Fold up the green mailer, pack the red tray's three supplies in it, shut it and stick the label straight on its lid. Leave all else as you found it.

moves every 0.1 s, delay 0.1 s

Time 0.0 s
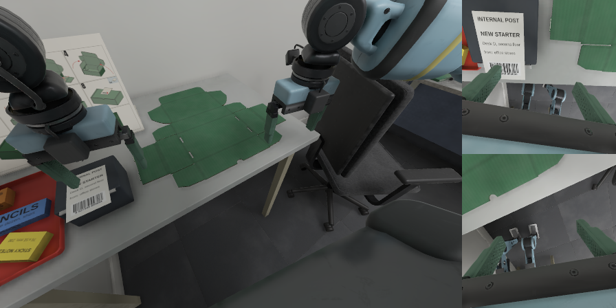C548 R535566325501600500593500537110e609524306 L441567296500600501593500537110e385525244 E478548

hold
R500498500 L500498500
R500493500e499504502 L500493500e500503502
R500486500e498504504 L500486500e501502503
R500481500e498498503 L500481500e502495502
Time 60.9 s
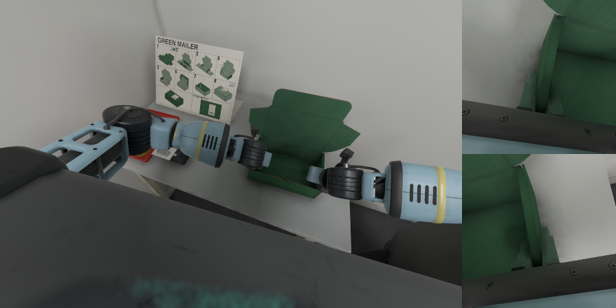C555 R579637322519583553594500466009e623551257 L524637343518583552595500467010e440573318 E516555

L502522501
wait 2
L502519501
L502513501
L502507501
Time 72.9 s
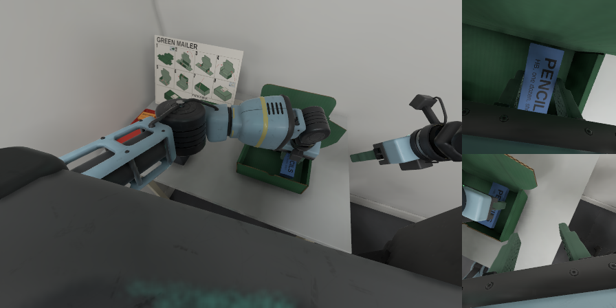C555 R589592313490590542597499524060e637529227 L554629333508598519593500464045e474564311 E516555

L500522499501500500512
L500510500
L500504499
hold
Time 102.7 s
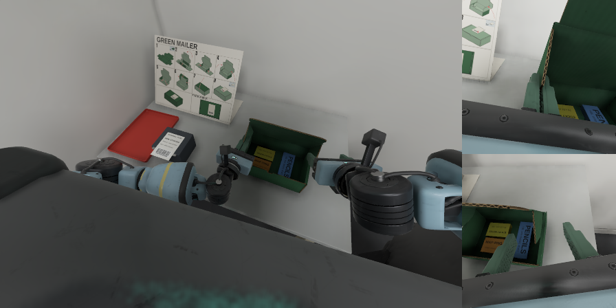C555 R566591313511565575599486497086e627520246 L514610346542504591591504458002e414598297 E516555

R509477503484475494500e504463465
R503481509486477494500e493463483
R497483514487478494500e484468500
R491486519486478494500e483480513
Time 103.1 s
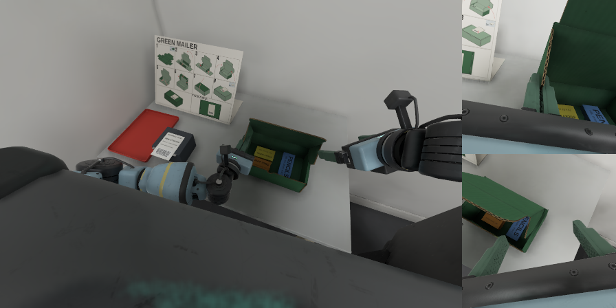C555 R569583314495579561593481532100e627508237 L514610346542504591591504458002e414598298 E516555

R487487523486478494500e485498525
R484490526486477493500e486511534
R481490528484476493500e478511542
R477490529484475493500
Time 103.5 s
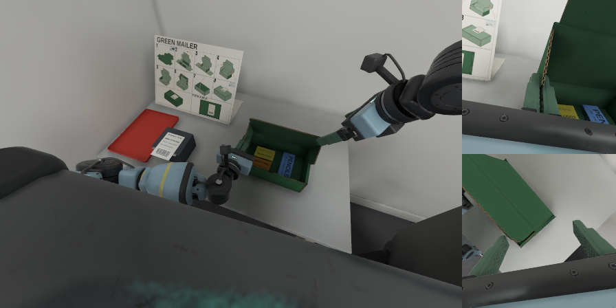C555 R564576324486591540575483564100e621505246 L514610346541504591591504458002e414598297 E516555

R470493527486477494500
R466500523488480495500
R462506519491485496500e456509539
R462509516493489497500e458507531
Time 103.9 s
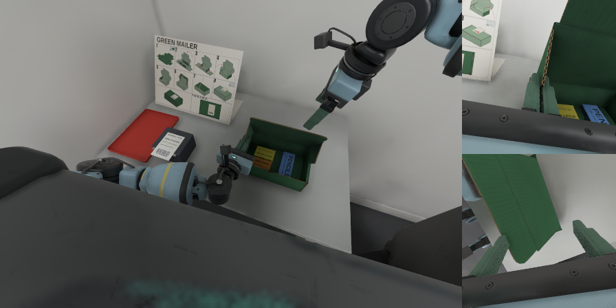C555 R551574335485598513548496588100e605509266 L514610346541504591591504458002e415598297 E516555

R476506510496493498500e473506518
R492502503
hold
hold
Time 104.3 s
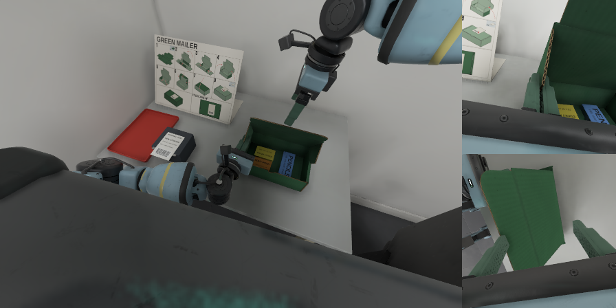C555 R541576339487599504537501593100e593512274 L514610346541504591591504459002e415598297 E516555

hold
R500500501
R501504502
R502511505
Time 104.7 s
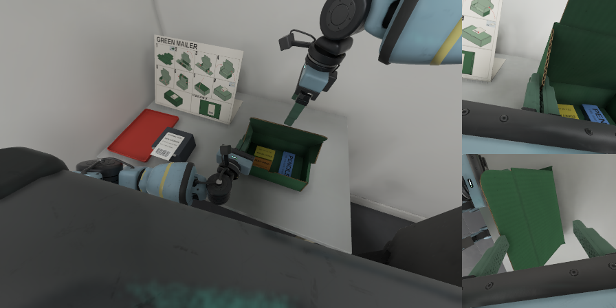C555 R541576339486599505537501593100e593512274 L514610346541504591591504459002e415598297 E516555

R500516502
R497516493
R495517488
R496520489
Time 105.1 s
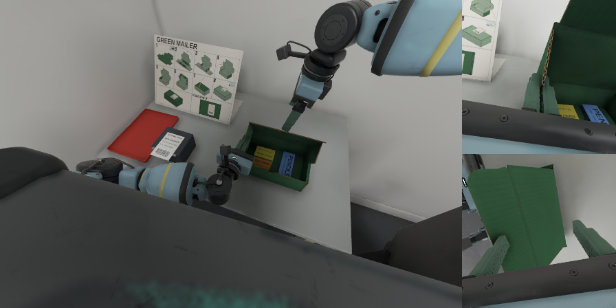C555 R540582338486599505537501593099e593514275 L514610346541503591591504459002e415598297 E516555

R496522489500499500490e503504500
R495522486e504501498
R495521488501500499487
R497521491
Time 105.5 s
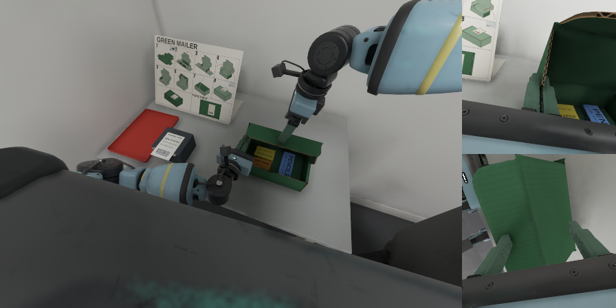C555 R538590333486599504537501593083e595516275 L514610346541503591591504458002e415598297 E516555

R499520497502500499493
R500518500505500498500
R501514502506500497488
R501512502507499497500
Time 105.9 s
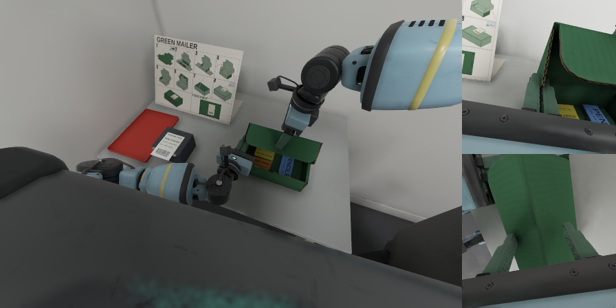C555 R538597332488599509537496593066e595518275 L514610346541503591591504459002e415598297 E516555

R502510504507500497488
R502509504507500497500
R502506504511500496490e495490499
R502504504517500493492e493483497
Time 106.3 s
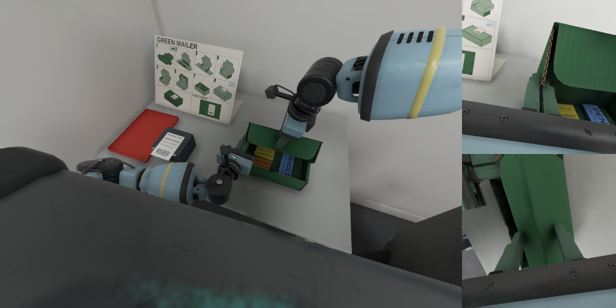C555 R539600334494597522537482591041e594515275 L514610346541504591591504459002e415598297 E516555

R501503502516500494497e494487498 L500499499500500500520
hold
L500501500
hold
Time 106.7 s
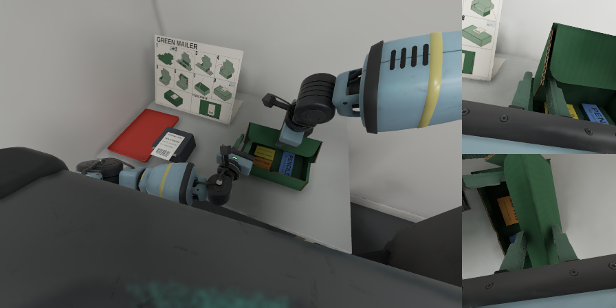C555 R539600335499593536535467588039e593511274 L514609345541504591591504459022e415598297 E516555

L494500491
L485499472
L472499471e474499488
L460500489e462487491
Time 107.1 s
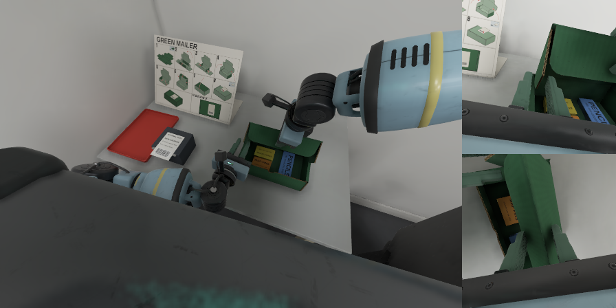C555 R539600335499593536535467588039e593511274 L510609338541504591591504459022e412599295 E516555

R499504498503500498500e500502501 L452500502503501504512e454478492
R498510493508500496500e501507502 L451500500506503510500e451473491
R496514489512500495500e500509504 L452500492510505517500e452470488
R496516489514500494500 L454499483515507525500e454467484
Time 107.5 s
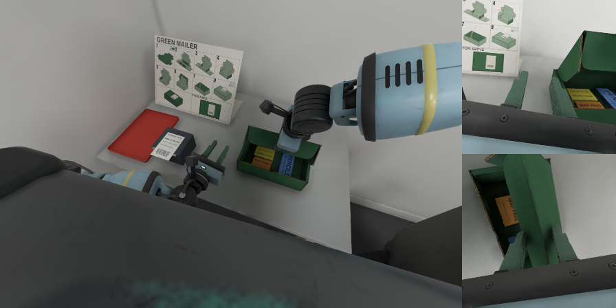C555 R538603333502590543534459584039e593513275 L489609336544503590589516457034e393591291 E516555

R495516489513500495500 L455500478517508530500e456464481
R496516490509500497500 L455501479518509531500e458461478
R496516491507499498500 L454500483518509531500e461458475
R496516492505499498500 L453501488518509531500e465455473
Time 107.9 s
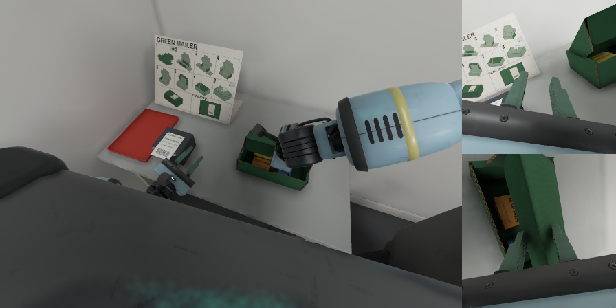C555 R536609329508580560530441575039e590518278 L466609327554503584561568458034e369570280 E516555

R496515493503500499506 L451501495517508531500
R497514494e500515504 L450502500517508530500
R496512491493500503500e508516500 L449503502517509530500
R496507488481500507500e516505494 L448502504517509531500
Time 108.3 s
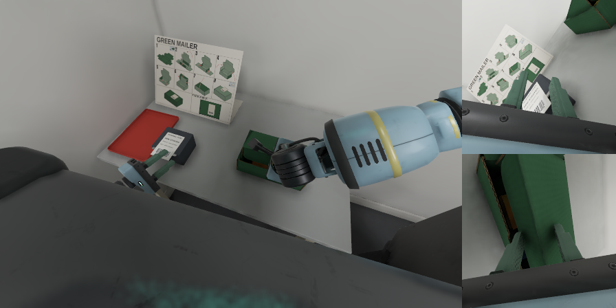C555 R535615326508580559530441575047e591524280 L445610326562509578518595475034e358551268 E516555

R495506485477500509525e512498494 L460501503514507524500
R494508486483500507500 L481501501507503511500
R495513489491500504500 L496501501
R497516493
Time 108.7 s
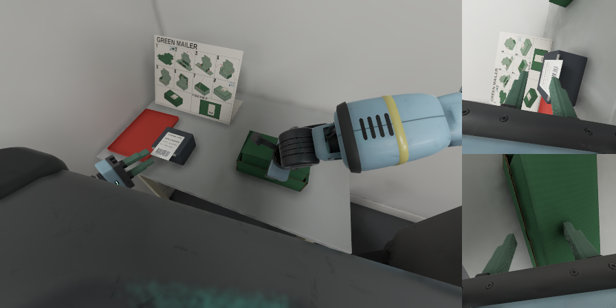C555 R533618320500593538535465587072e594525278 L434611326564513575495599487034e356543262 E516555

R499518496499500501516
R499519497
R500515499
R500508500
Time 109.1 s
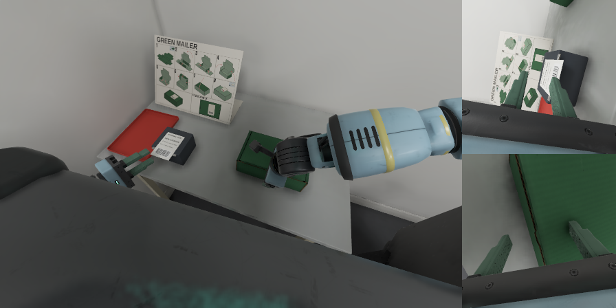C555 R532624319499593537535465587089e594529279 L434610326564513576495599487034e356543262 E516555

R502491502499500500460
R505471505498500502460e509477491
R513462512497499506460
R523469522494498511460
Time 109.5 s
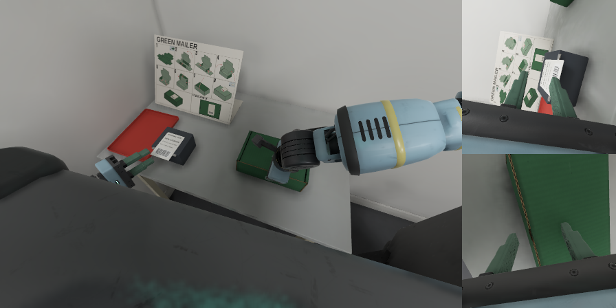C555 R534618320497593535535468588059e595527278 L434611326564513576495599487034e356543262 E516555

R532477529492498515460
R535479532492498517463
R536480532491498517500
R535480531491498516500
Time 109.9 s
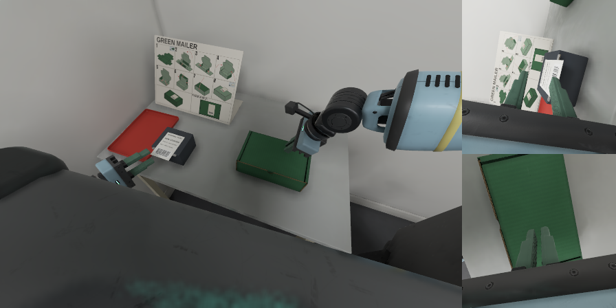C555 R549606334472593522538490592000e612528267 L434611326564513576495599487034e356543262 E516555

R526484523493498513500
R512492510
hold
hold
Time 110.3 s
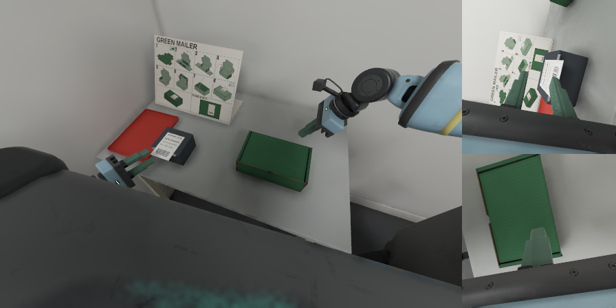C555 R556601340460590515537501593000e614534266 L434611326564513576495599487034e356543262 E516555

hold
hold
L499514501
L499526502
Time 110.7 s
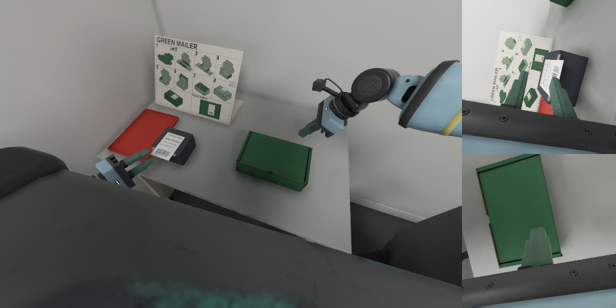C555 R556601340460590515537500593000e614534266 L434611327564513576495599487034e356543262 E516555

L500525507
L503516512
L506508516
L507502518
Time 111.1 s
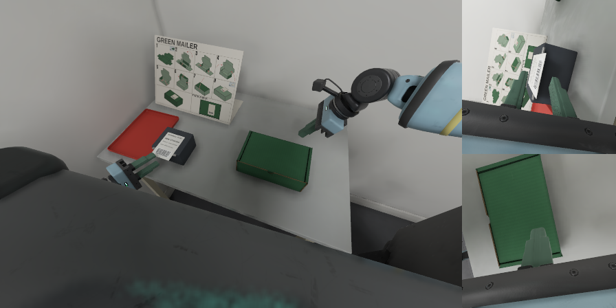C555 R556601340460591515537500593000e614534266 L435621331564513575495599487034e359552268 E516555

L504500512
hold
hold
L500500500500501500466
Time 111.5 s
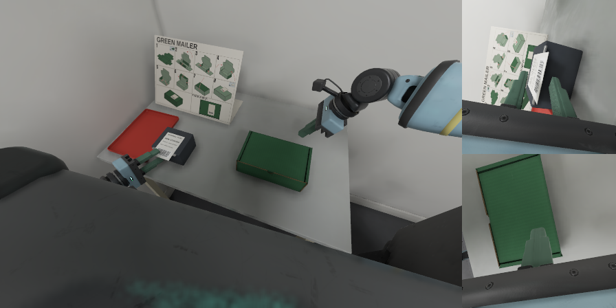C555 R556601340460591515537500593000e614534266 L436621334564513575495599487034e359553269 E516555

L500500500
L499500500500500500500
hold
hold
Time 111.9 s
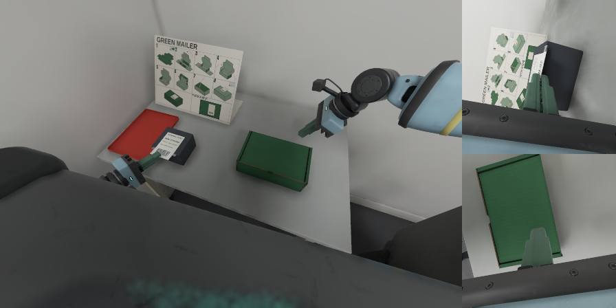C555 R556601340460590515537500593000e614534266 L436620335565512575496599488000e359553269 E516555

hold
L496500491
L493496483
L493486480
L496474487
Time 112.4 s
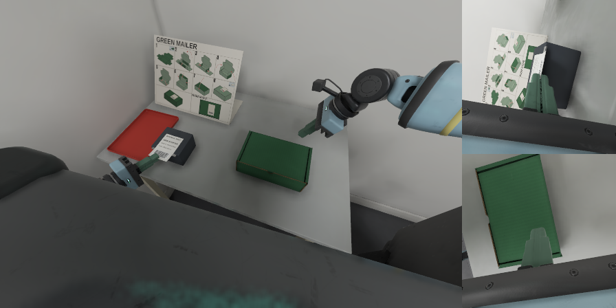C555 R556602340460591515537500593000e614534266 L434619330565513575495599487000e357549266 E516555

L502471493
L511472496
L527482497
L541492498
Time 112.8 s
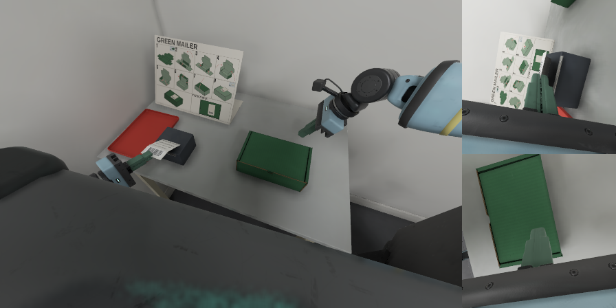C555 R556601340460590515537500593000e614534266 L436608327565513575495599487000e356542262 E516555

L550498500
L554500500
L555500500e520538532
L555501499e524538534
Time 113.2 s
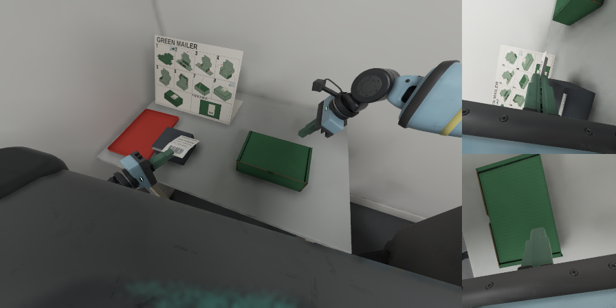C555 R556601340460591515537500593000e614534266 L459606327565513575495599487000e362558274 E516555

L555500499e530538535
L554501499e535538533
L554500500e540536532
L554501500e545534530
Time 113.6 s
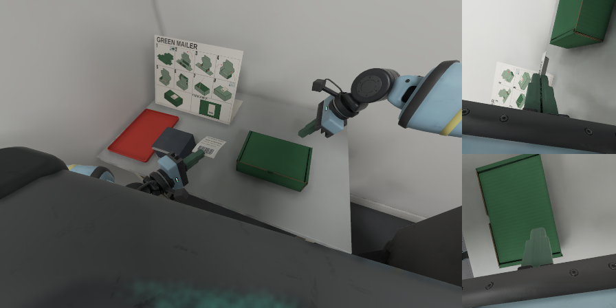C555 R556601340460591515537500593000e614534266 L480606326565513575495599487000e373571285 E516555

L555500500e548531527
L555500499e551527523
L554501499e553524520
L554501499e553521517
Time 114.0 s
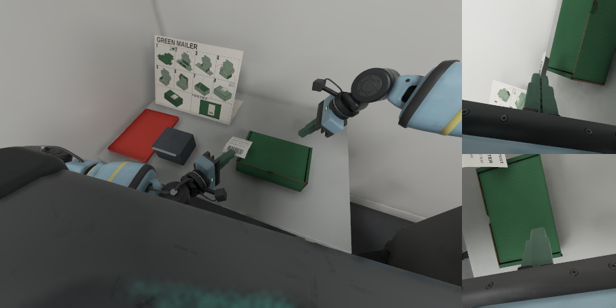C555 R556602340460591515537500593000e614534266 L507607326565513575495599487000e400587300 E516555

L554500499e554518513
R499501501 L553499499e553514509
R494507502 L547502499e547511505
R488514503 L538506499e538509502
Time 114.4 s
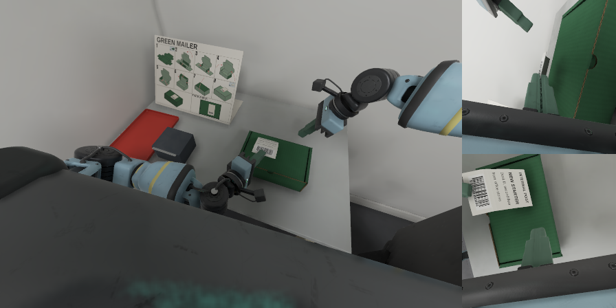C555 R555602341460591516537500593000e613535267 L530607326565513575495599487000e422594304 E516555

R485516503 L525513498
R484516503500499500500 L512520496500501500500
R485516504 L503524495
R486515503 L500523495
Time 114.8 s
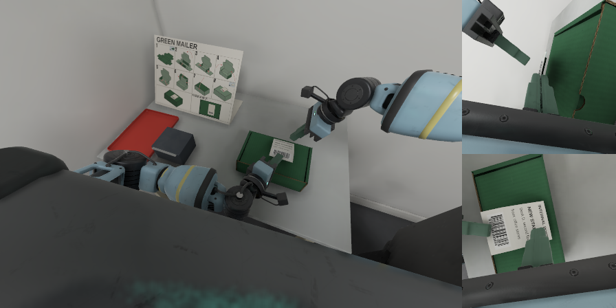C555 R550608342460591515536500593000e610537270 L540612325565513575495599487000e429597302 E516555

R492509502 L499514497
R497503501 L499505499
hold
L500500500
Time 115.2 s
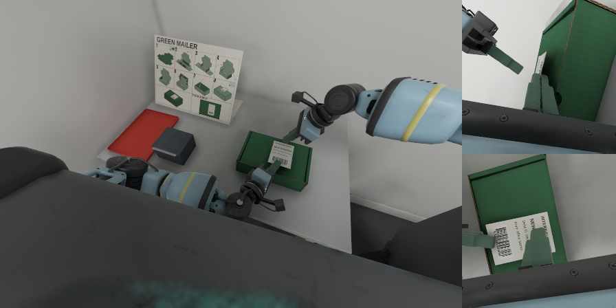C555 R546612343460591515536500593000e608540272 L540618324565513575495599487000e429599300 E516555

hold
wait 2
L500499501
hold
hold
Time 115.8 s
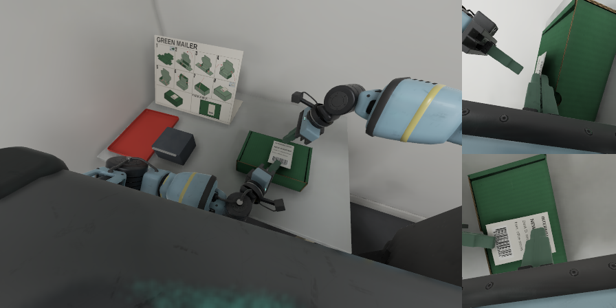C555 R546612343460590515536500593000e607540272 L540618324565513575495599487000e429599300 E516555

hold
R496508501e495502504 L500500499
R493515502e492505506 L500500498
R495517502
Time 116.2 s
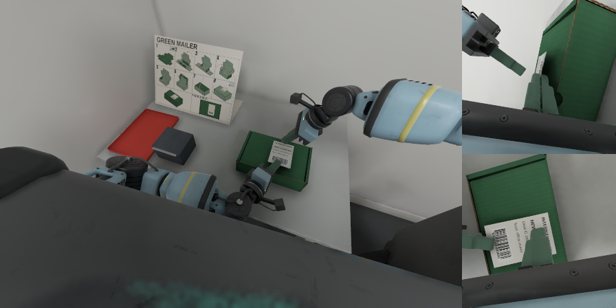C555 R544615343460591515536501593000e606541273 L540618324565513575495599487000e429599300 E516555

R499515501
R500513500
R500512500
R500507500 L500497500
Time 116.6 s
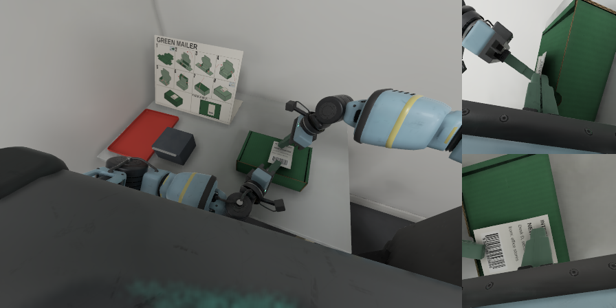C555 R544620344460590515536500593000e605544274 L540618324565513575495599487000e429599300 E516555

L500495500500500500518
L500496500
R500507500
hold
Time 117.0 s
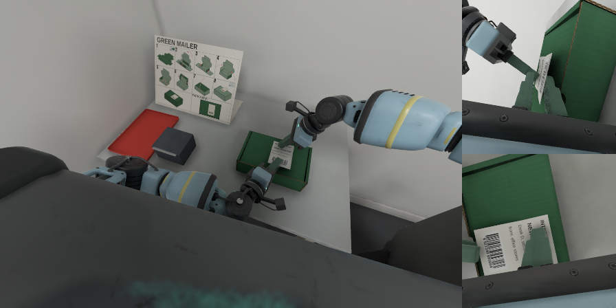C555 R544620344460590515536500593000e605544274 L540616324565513575495599487018e429599301 E516555

L499500498
L496498490e498500500
R500504500 L492497481e496502498
R500493501 L491496477
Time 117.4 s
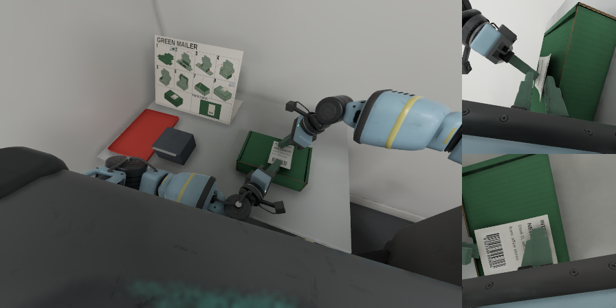C555 R544620344460590515536500593000e605544274 L538616319565513575495599487018e428599300 E516555

R499483498 L491496478
R492483482e509481493 L495496486
R487495466e512481490
R491507474 L500500499
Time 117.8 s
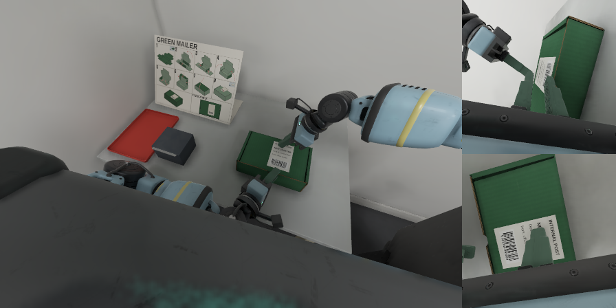C555 R542616338460591515536500593000e607540272 L535614313565513575495599487018e427601298 E516555

R497514492
R500517500
R500513501500499500500
R500507500
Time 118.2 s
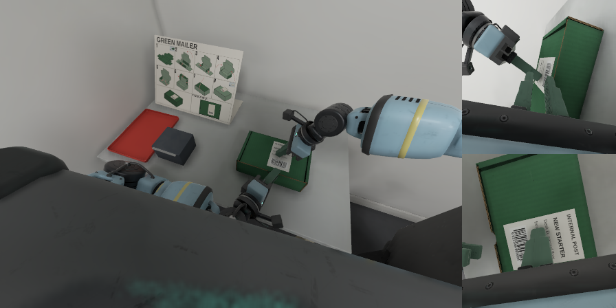C555 R541621334460590515536500593000e608541271 L535615313565513575495599487018e427601298 E516555

R500504500
R500493501
R499482498
R493483483e506482494
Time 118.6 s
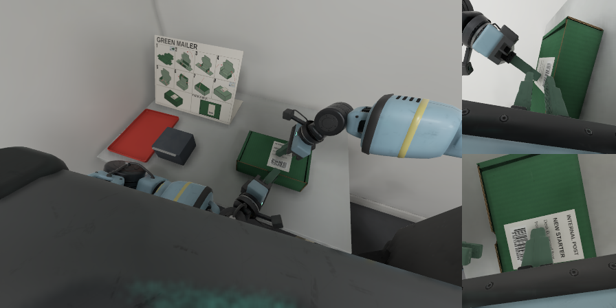C555 R541619334460591515536500593000e608540271 L535615313565513575495599487018e427601297 E516555

R488495467e507484493
R490508476e503494497
R497514493
R500515501
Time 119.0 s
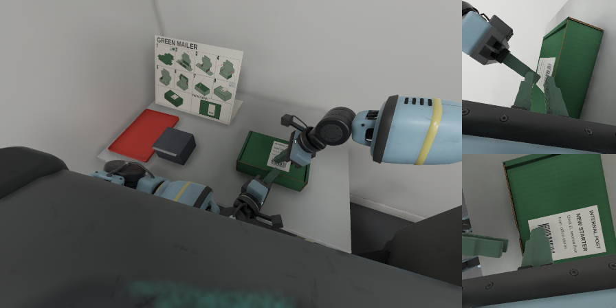C555 R537619325461591515536500593000e610536270 L535615313565513575495599487018e427601298 E516555

R500513500
R500508499 L500500500
hold
hold
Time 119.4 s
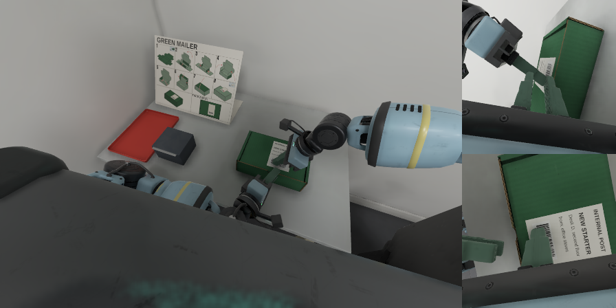C555 R537621326460591516536499593000e610538270 L535615313565513575495599487018e427601298 E516555

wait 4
L500501500
hold
hold
hold
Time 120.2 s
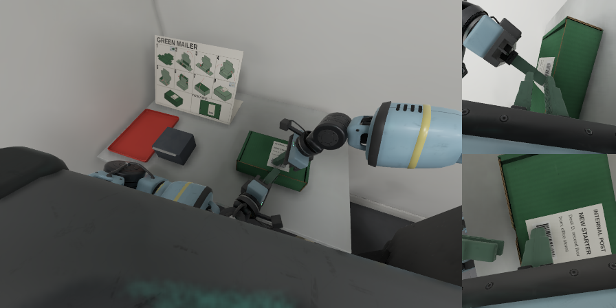C555 R537621325460590516536499593000e610538270 L535615313565513575495599487018e427601298 E516555

R503485499499500500540 L485492505497500501512
R509467497499500500540e511481489 L469485509495500502540e469484509
R522461492500500500540e521478478 L462481511495500502540e463478510
R535471483500500500540e529485469 L463483511494499502528e462477507
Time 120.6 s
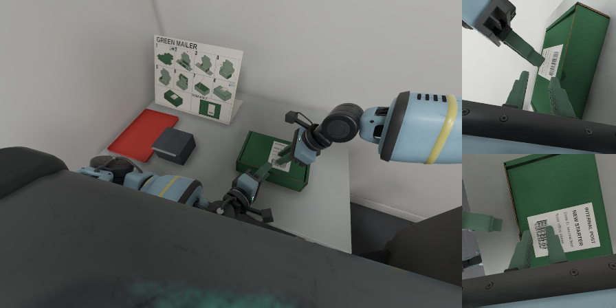C555 R540612324461591515536500593029e612534267 L527611315565518574493598483039e420598299 E516555

R543476481500500500534e531490463 L465482512493499502500e462475505
R544478481e529493461 L465482513493500503500e462471504
R543479480e527495460 L464484514493500503500e461469502
R539479482e522496462 L466484513494500502500e464469499
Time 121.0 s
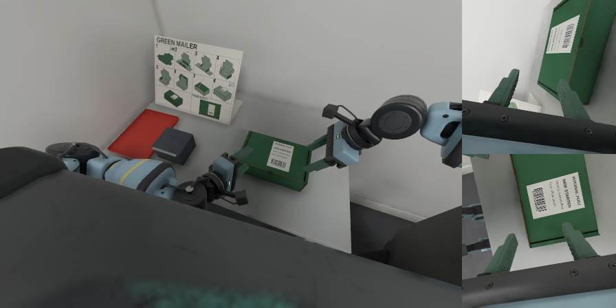C555 R561600315460591515536500593070e628528248 L509602321564529572489595471060e399583302 E516555

R525487489e513498476 L480490508496500501500
L494497503
hold
hold
